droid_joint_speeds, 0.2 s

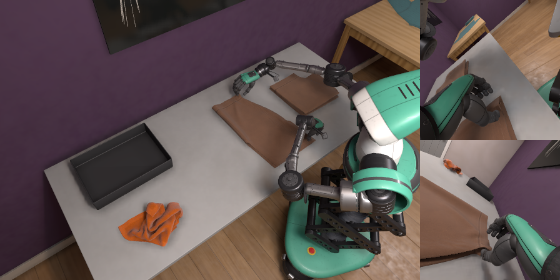R joints 67 61 -60 56 137 -50 -76, 649 -408 46, 32 28 -91, 69 59 42, 39, tips 15 20 124, 21 74 126, 4 74 125, -12 74 122, -28 77 109. L joints 80 1 -88 99 90 -59 -32, 244 -220 35, -3 -4 -100, 57 82 -5, 43, tips 15 -18 124, 21 -76 125, 4 -77 125, -13 -77 122, -27 -79 110. Torso joints 198. Base. Camera 483 834 1279, 16 -58 -80, -96 -26 0

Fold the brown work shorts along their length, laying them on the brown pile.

[0.14, 0.13, -0.10, 0.19, -0.17, 0.02, 0.31, 0.33, 0.000, -0.051, 0.000, 0.000, 0.049, 0.000, 0.000, 0.050, 0.000, 0.000, 0.050, 0.000, 0.000, 0.046, 0.000, 0.18, 0.01, 0.08, 0.10, 0.10, -0.03, 0.17, 0.29, 0.000, 0.045, 0.000, 0.000, -0.045, 0.000, 0.000, -0.042, 0.000, 0.000, -0.043, 0.000, 0.000, -0.033, 0.000, 0.001, 0.000, 0.000, 0.00]
